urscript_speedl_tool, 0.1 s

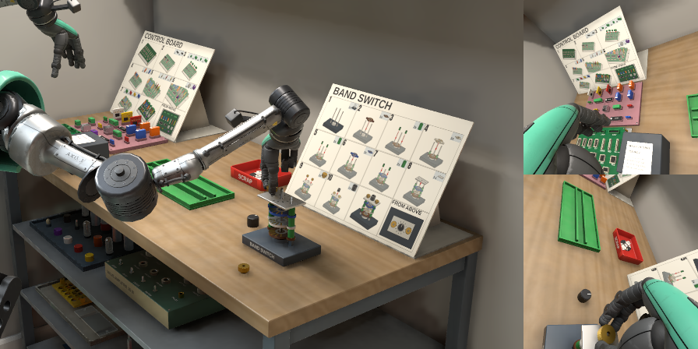R 25 550 1440, -1 100 0, -11 0 99, 17, tips 16 31 124, 24 62 126, 6 64 125, -10 40 65, -22 39 59. L -479 397 1845, 0 100 0, -32 0 -95, 96, tips 15 12 123, 21 -106 124, 4 -106 125, -13 -107 122, -28 -104 102. Base. Camera 1525, 0 34 94, 100 -1 0

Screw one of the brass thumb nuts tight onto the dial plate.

speedl(in_tool([-0.003, -0.002, -0.002, 0.02, 0.01, 0.43]), a=5) # right
rq_move(251) # right
set_thumb([0.003, 0.039, -0.007]) # right
set_index([-0.008, -0.016, -0.008]) # right
set_middle([0.000, 0.021, 0.000]) # right
set_ring([0.000, 0.000, 0.000]) # right
set_little([0.000, 0.000, 0.000]) # right
speedl(in_tool([0.000, 0.000, 0.000, 0.00, 0.00, 0.00]), a=5) # left
rq_move(0) # left
set_thumb([0.000, 0.000, 0.000]) # left
set_index([0.000, 0.000, 0.000]) # left
set_middle([0.000, 0.000, 0.000]) # left
set_ring([0.000, 0.000, 0.000]) # left
set_little([0.000, 0.000, 0.000]) # left
set_base([0.000, 0.000, 0.00])
